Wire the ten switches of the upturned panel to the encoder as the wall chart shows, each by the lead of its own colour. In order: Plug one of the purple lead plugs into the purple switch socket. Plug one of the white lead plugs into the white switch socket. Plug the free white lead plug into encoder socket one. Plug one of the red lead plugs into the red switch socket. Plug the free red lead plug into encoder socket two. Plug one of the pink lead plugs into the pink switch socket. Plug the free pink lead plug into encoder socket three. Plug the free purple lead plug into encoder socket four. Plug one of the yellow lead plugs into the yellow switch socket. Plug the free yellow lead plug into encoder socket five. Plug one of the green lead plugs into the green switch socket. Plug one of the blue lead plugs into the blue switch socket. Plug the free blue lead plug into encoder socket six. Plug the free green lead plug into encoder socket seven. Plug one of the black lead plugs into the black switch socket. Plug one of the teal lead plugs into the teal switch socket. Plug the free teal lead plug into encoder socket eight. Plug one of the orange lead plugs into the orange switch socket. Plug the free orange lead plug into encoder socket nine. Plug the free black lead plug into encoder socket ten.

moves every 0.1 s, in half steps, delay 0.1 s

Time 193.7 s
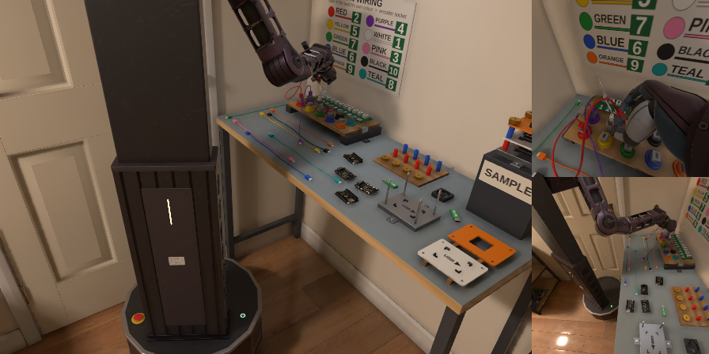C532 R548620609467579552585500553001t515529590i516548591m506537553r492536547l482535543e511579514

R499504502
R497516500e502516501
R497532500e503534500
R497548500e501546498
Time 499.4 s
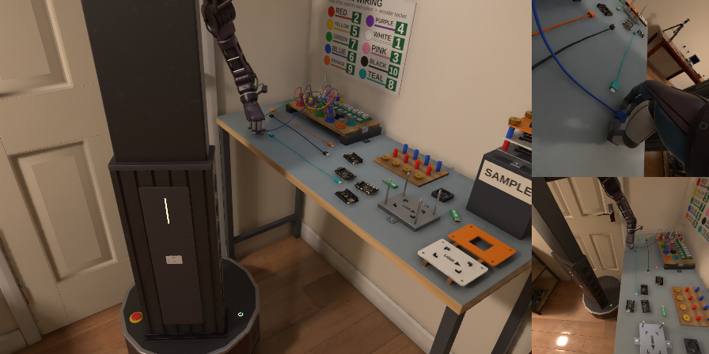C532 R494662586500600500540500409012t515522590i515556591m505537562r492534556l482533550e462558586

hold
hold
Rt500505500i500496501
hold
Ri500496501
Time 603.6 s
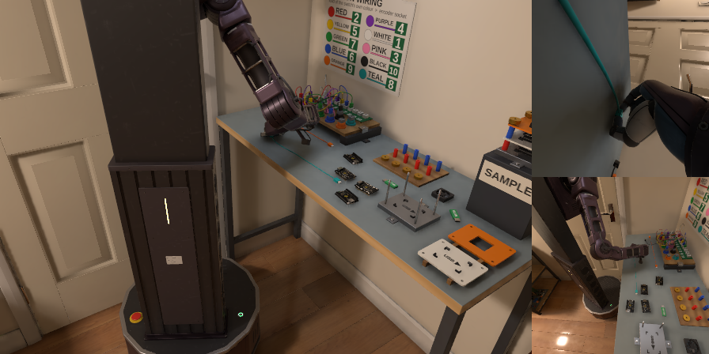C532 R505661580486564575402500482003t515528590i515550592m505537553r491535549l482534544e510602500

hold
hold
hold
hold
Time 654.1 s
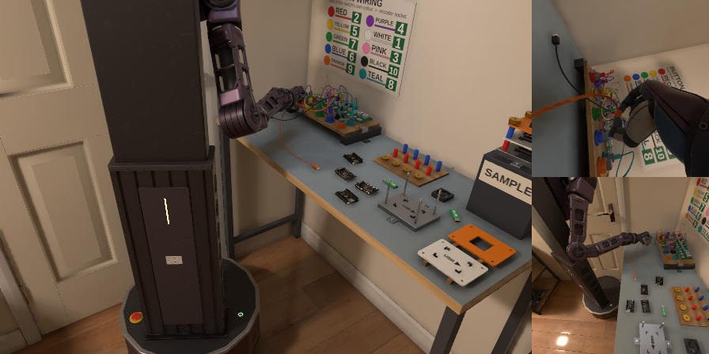C532 R534634582565568534503453588003t515527591i516548592m506538553r492536547l482535543e483603484

R531484488505542535500t502515492i503485489
R531484488504540540500t502514493i503486490m500500499r500501499e534504517
R531484490504540540500t502515492i503485489e560494516
R531484490503538541500t502517491i503484488e573488515
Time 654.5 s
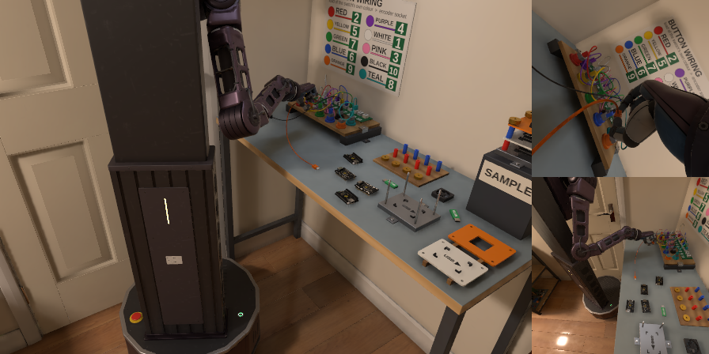C532 R540631579553582519540455580003t515527591i516548592m506538553r492536547l482535543e485606488

R531484490504536542500t502519490i504482487e562492519
R530482492506532546500e553496523
R529482494509528546500
R530484496516524546500
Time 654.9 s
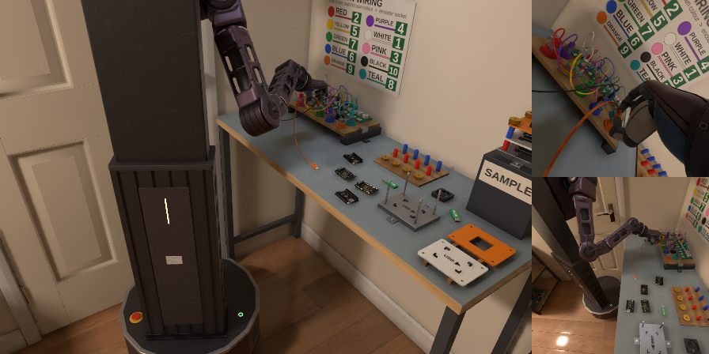C532 R546629576530595512570470564003t515527591i516548592m506538552r492536547l482535543e497604492

R530486496525518545500t502516491i504483488
R526490501532512542500t501511494i502488492l500501500
R524492505536506540500t501508496i502490494
R525498510539500538500
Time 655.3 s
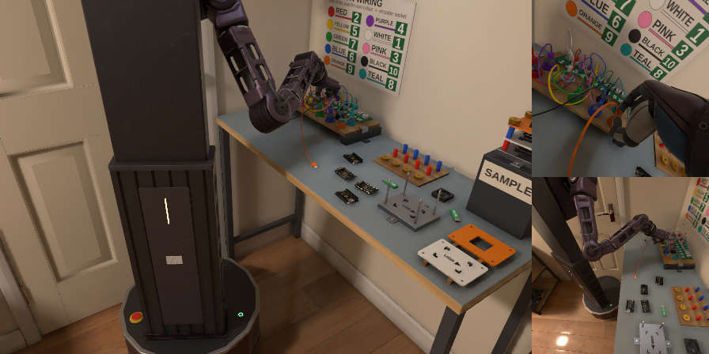C532 R552626576501597525585486551003t515527591i515548592m506538552r492536547l482535543e503603493

R528502515541496536500
R532508520536494533500t501509496i501490493
R537510524529494525500t501511495i501488492
R536510525517496514500t501510495i500489493
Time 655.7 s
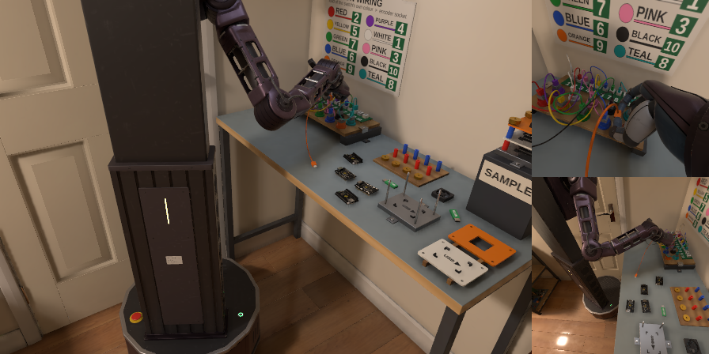C532 R557626579477584549586495550003t515527591i518548592m506538552r492537547l482536543e506600493

R532510525t501509496i497491494
R517506517
R505504506
hold
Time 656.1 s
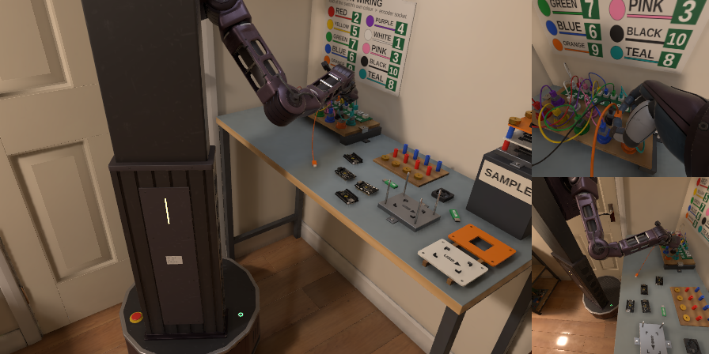C532 R563628584470579554586497551003t514527591i515548592m506538552r492537547l482536543e512599497

hold
hold
hold
hold
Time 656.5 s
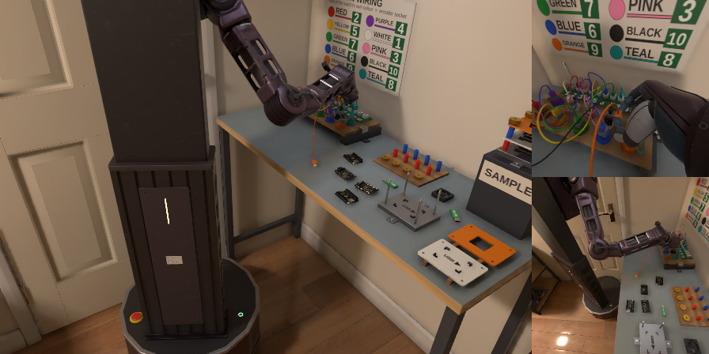C532 R563628584471579554586497551003t514527591i515548592m506538552r492537547l482536543e512599497

R496500502
hold
hold
hold
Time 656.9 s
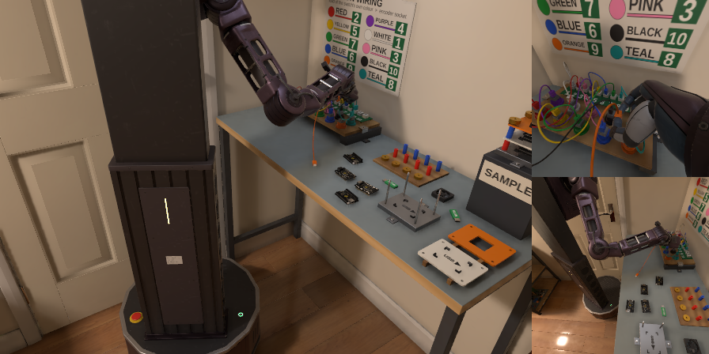C532 R563628584471579554586497551003t514527591i515547592m506538552r492537547l482536543e512600497

R500512503503502500500
R502526504504502498500
R503534502504502498500
R504534501502502497500
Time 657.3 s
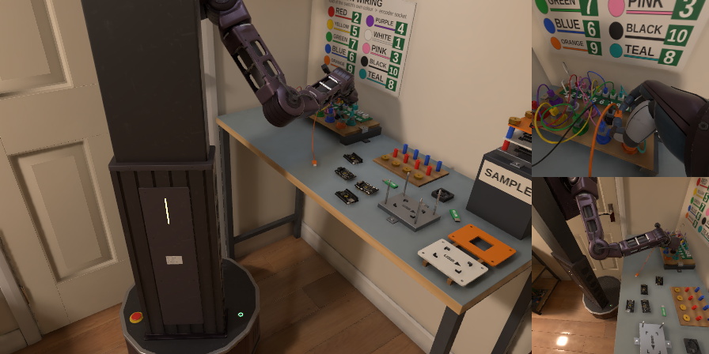C532 R563631584471578556586496550003t514527591i515547592m506538552r492537547l482536543e511601498

R505532496502502497500
R507526490502502497500
R509518484
R510512483
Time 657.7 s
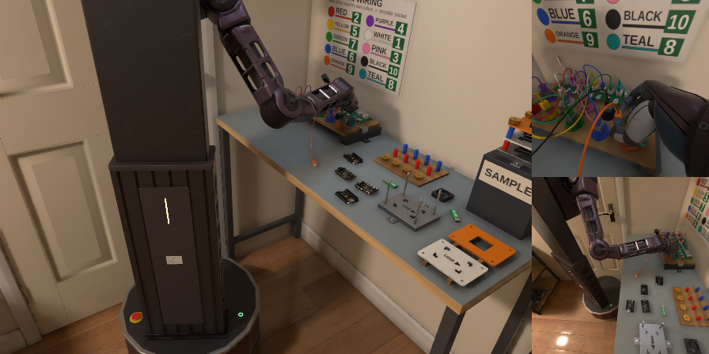C532 R565637583473577557587493549003t514527591i515548592m506538552r492537547l482536543e509602499

R510508483
R509504484
hold
R501498498
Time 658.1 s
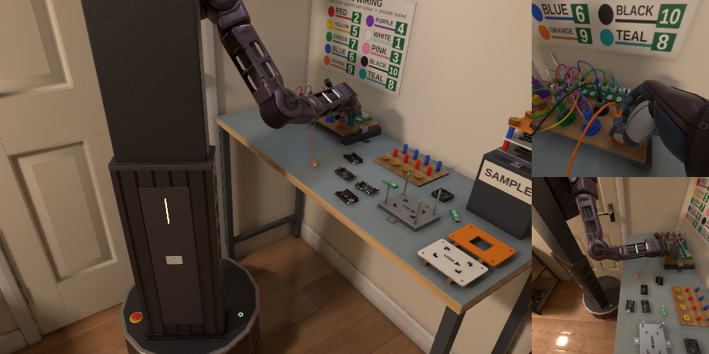C532 R567639579474577558587493549003t514527591i515548592m506538552r492537547l482536543e509601498

hold
hold
hold
R497502500503498510500
R498506499506496516500
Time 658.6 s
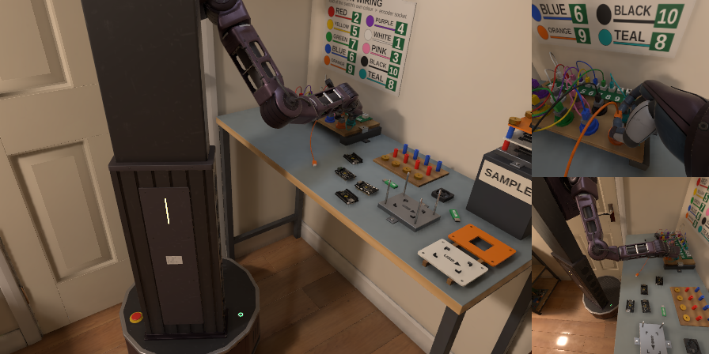C532 R568639579474577558587493549003t514527591i515548592m506538552r492537547l482536543e509601497

R498506499506496516500
R497506500503498510500
R497502500501500506500
hold
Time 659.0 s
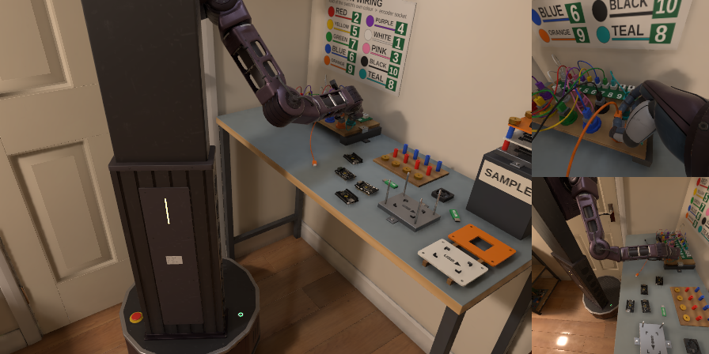C532 R567640579465573560586499551004t514527591i515548592m506538552r492537547l482536543e511601499

hold
hold
R499504502498500499500
R499506502497498500500
R498506503
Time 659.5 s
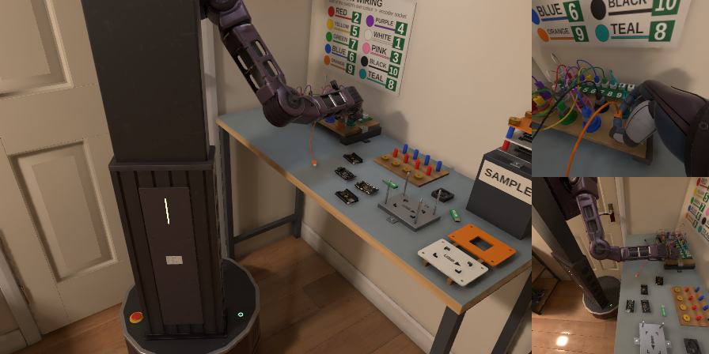C532 R567641578465573559586500551004t515527591i515548592m506538552r492537547l482536543e511601499

R498506503497496500500
R498506503498492499500t501511495m500500501
R498506503497486498500t501513494i502489493
R498506503495486497500t502515493i503487492
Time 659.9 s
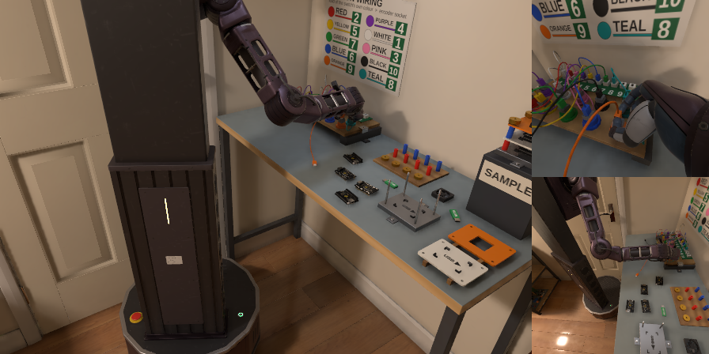C532 R567641578462573557584501554004t515527591i515548592m506538552r492537547l482536543e512600499

R498506503495490497500t501516492i502485491
R497506505495496497500t502518490i502484489
R495508504494500498500t502520489i504482488
hold
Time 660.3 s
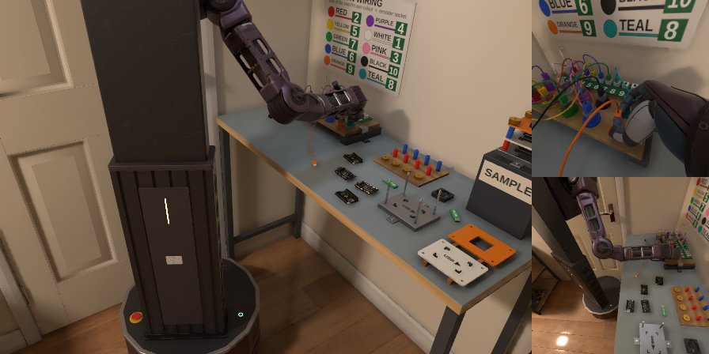C532 R567642578461576553581500559003t515527590i516548592m506538553r492537547l482536543e514599500

hold
hold
R496508502500504497500
R496510502498506496500
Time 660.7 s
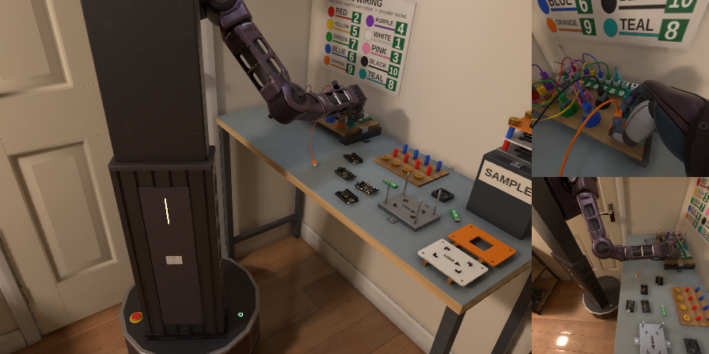C532 R568642579462576552581501558003t516527591i515548592m506538553r492537547l482536543e515599500

R493510503491504491500
R494510505484498488500
R494510505484494488500
R495510504487492494500
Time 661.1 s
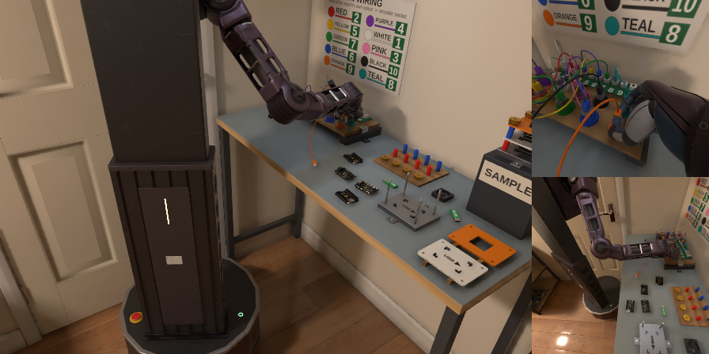C532 R567642579468582548582499557003t516527591i515548592m506538553r492537547l482536543e514599499

R496510502502496504500
R497512500515502510500
R497512498519510511500
R497512498513514509500
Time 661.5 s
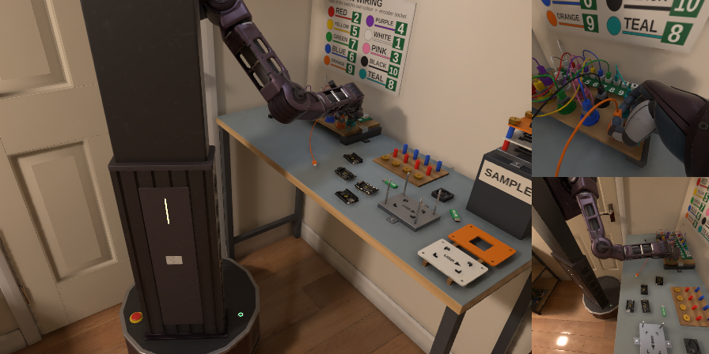C532 R567642579465579551581498558003t517527591i515548592m506538553r492537547l482536543e515598499

R496510499502508504500
R496510502494502498500
R495510504492498497500
hold
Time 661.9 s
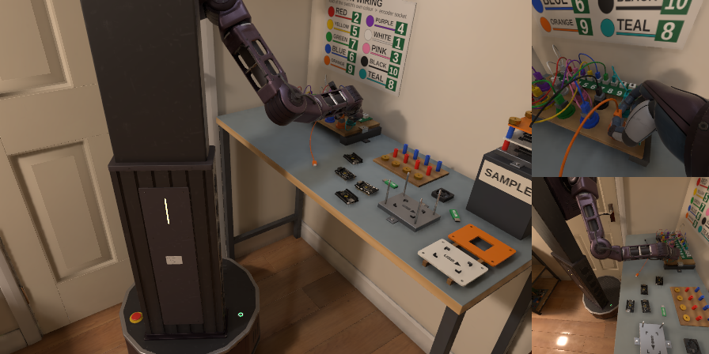C532 R568642579467578553584498554003t517527591i515548592m506538553r492537547l482536543e513600499

R496510502498500499500
hold
hold
R496510502500498500500
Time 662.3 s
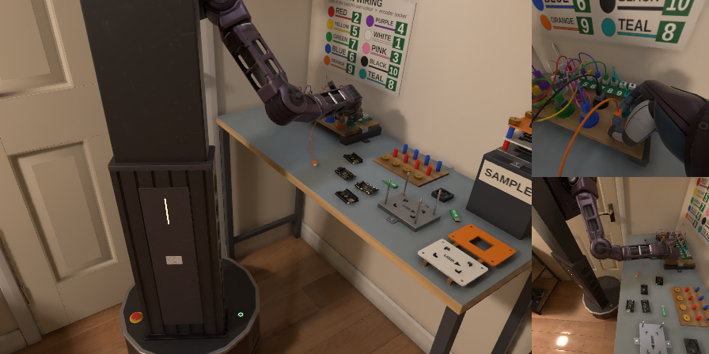C532 R568642579468578553584498554003t517527591i515548592m506538553r492537547l482536543e513600499

R496510502501494498500
R495510504497490493500
R495512504491488489500
R494512505488488489500
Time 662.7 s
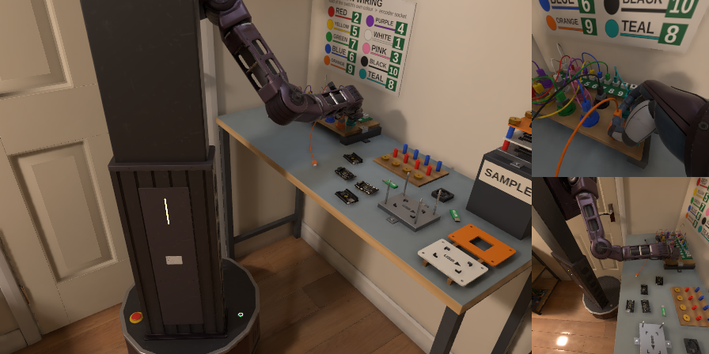C532 R567642579468580551581496558003t517527591i515548592m506538553r492537547l482536543e513600499

R495512504489490495500
R497512500502494504500
R498512499515500510500
R497512498518510513500
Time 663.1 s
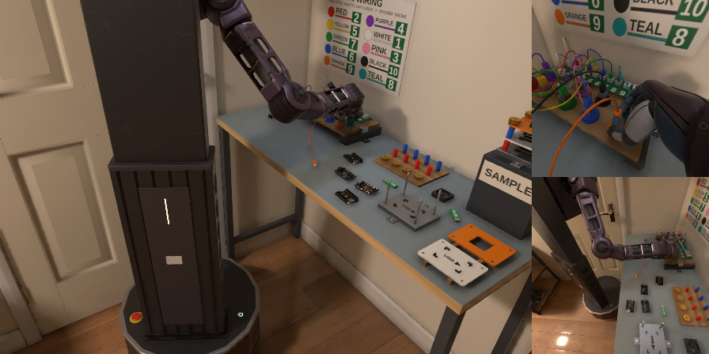C532 R567643579466581548578495563003t517527591i515548592m506538553r492537547l482536543e515598499

R497510498513514509500
R496508499502510504500
R496508502494502498500
R495508504493498495500
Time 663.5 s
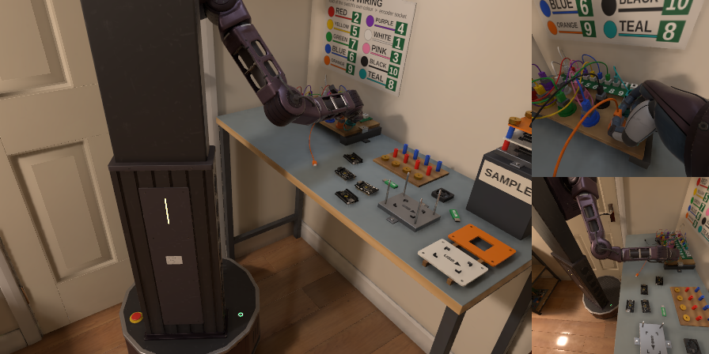C532 R567643578466576555582495557003t517527591i515548592m506538553r492537547l482536543e512601500

hold
hold
R496504502t500519489i504482488
R499502502500500500500t500515492i503487491m500499502r500499501l501499502
Rt499506497i501497497m500500505r500498505
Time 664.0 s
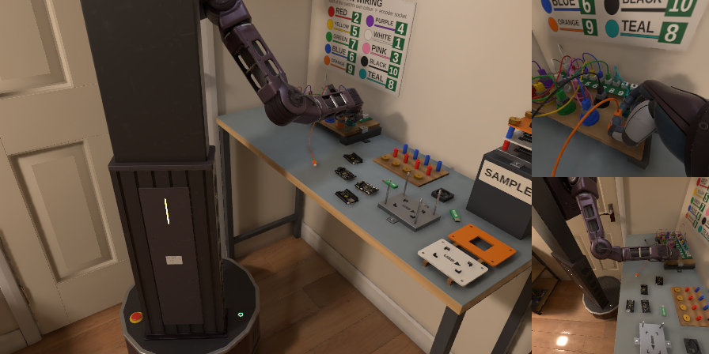C532 R567643578467578554581495558003t517527591i515548592m506538553r492537547l482536543e513600499

Rt498499499i500504499m499499508r500497506l501498506
R498500503t497498500i499506500m499499507r500498507l500499503
R500500503m500500505
R504494498i499504500m500500502l500500501
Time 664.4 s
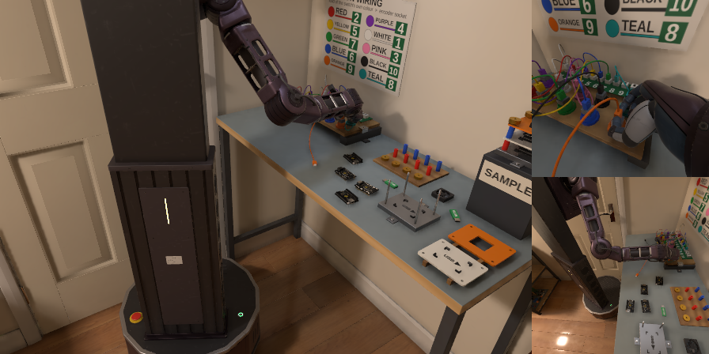C532 R567643579467578554581495558005t516526590i515551591m505537560r492534553l482534547e512600499

R506486492i499503500m500500501
R507476490e510484485
R504468491t500499500i500503500l500500501
R503456492i500501500l500500501
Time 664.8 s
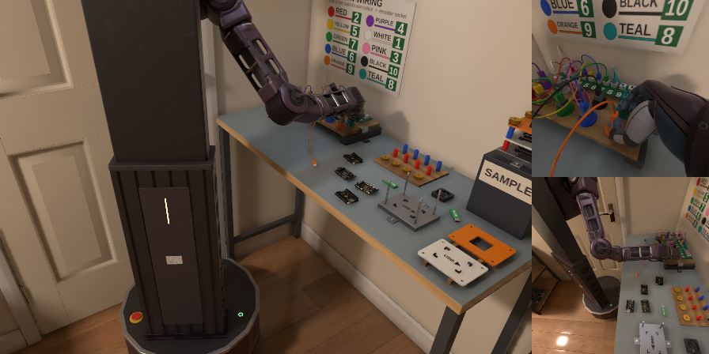C532 R569641577467578554581494558008t514525591i514555591m505536562r492533555l482534548e513599498

R500448493i500499500l500500501
R500464497
R497486500
Rl500499501
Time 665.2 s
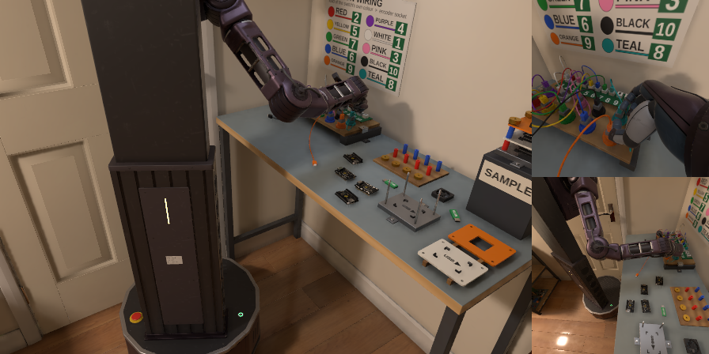C532 R569633576467578554581494558009t514524591i514555592m505536562r492533555l482534549e515595494

hold
hold
R497496500e500494503
R497482500e500482503
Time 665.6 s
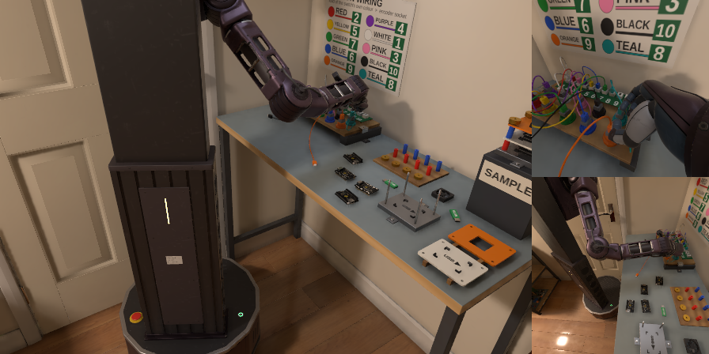C532 R569632576467578554581494558009t514524591i514555592m505536562r492533555l482533550e515595494

R499464502e502466501
R498450503e503456500
R498444503e504452498
R497450500e503454500
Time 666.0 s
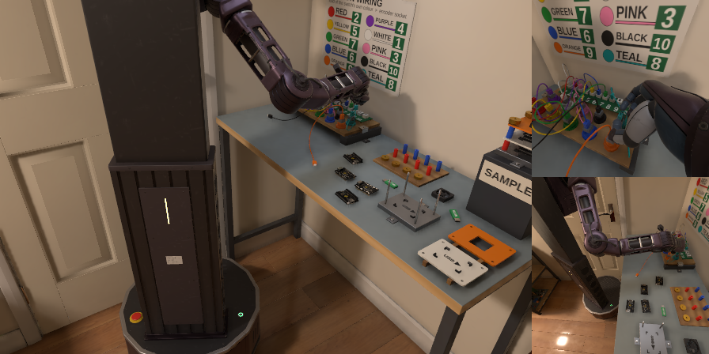C532 R569625576467578554581494558009t514524591i514555592m505536562r492533555l482533550e515589494

R497458500e500458503
R499470502e498462506
R498486503
hold
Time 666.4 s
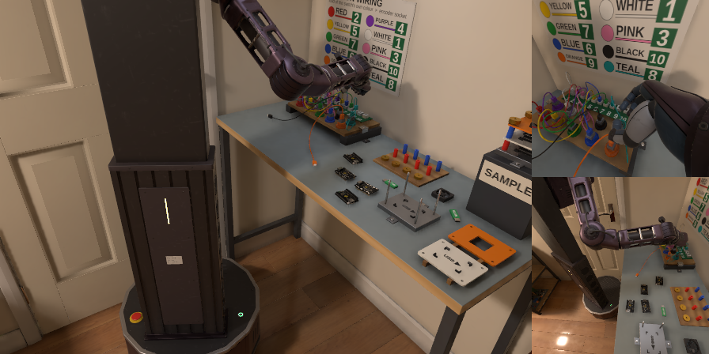C532 R569617576467578554581494558009t514524591i514555592m505536562r492533555l482533550e515580494

hold
hold
hold
R499500484497502493500t501499500i500501500
R501504467496506485500
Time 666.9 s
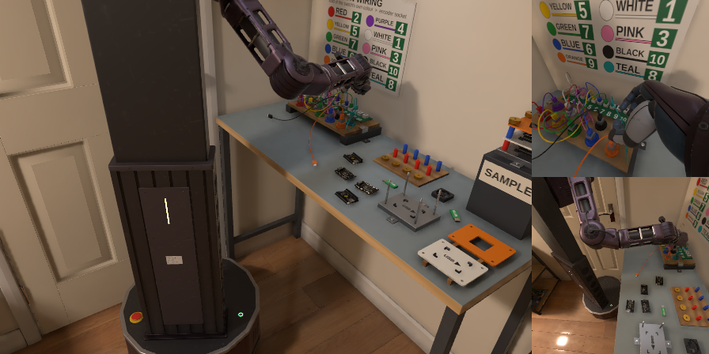C532 R569617576467578554581494558009t514524591i514555592m505536562r492533555l482533550e515579494

R506510450493514475500t500499500
R510516444490520466500
R518522439487524459500
R521528439485528455500
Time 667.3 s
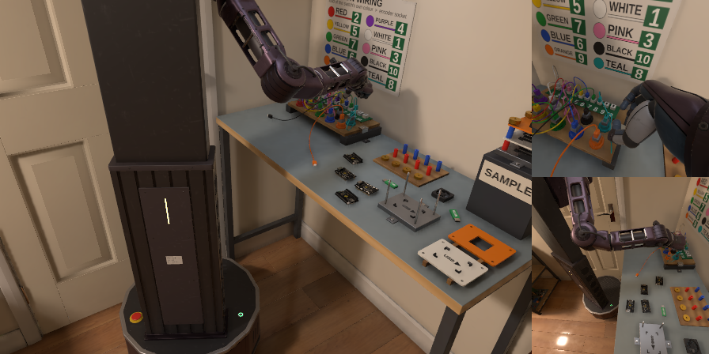C532 R572619566484584552584484551011t514523591i514556592m505536562r492533555l482533550e508580488

R521536446482530456500
R518542454478530458500
R513546465469530464500
R504550473462530471500
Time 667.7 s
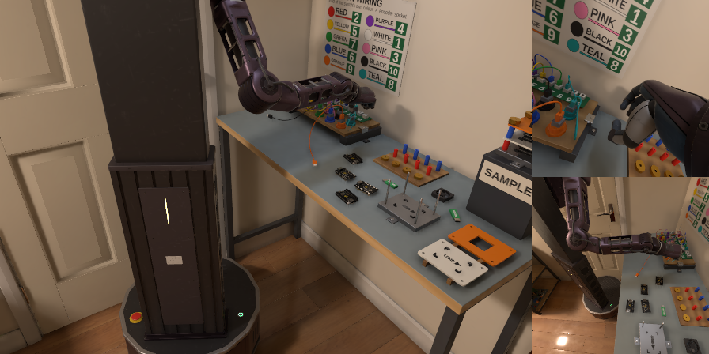C532 R577626554520589541585463538011t514523591i514556592m505536562r492533555l482533550e494589490

R490552486454528482500
R480550493450528491500
R471544496448528500500
R461540497449528506500e456524596
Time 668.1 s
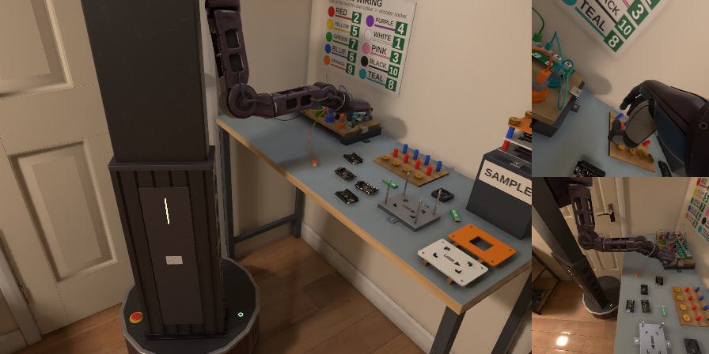C532 R577636549538592509586461533011t514523591i514556592m505536562r492533555l482533550e480601508

R453536494451530510500e466514572
R448532487454532514500e476508551
R439526479455536515500e482504536
R434522473458538514500e488502521
